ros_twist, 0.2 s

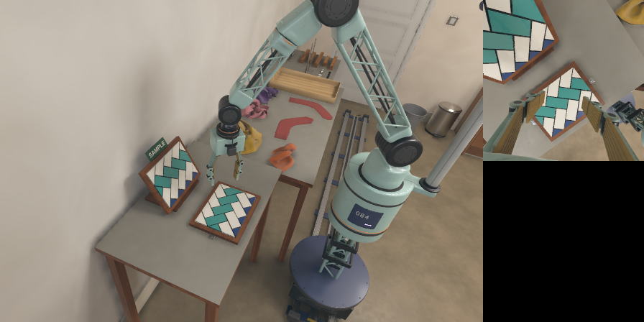R 318 -630 165, 0 0 -100, -71 70 0, 100. Base. Camera 1214 -274 1084, -73 -23 -65, -38 92 10

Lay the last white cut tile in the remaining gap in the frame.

finished: true
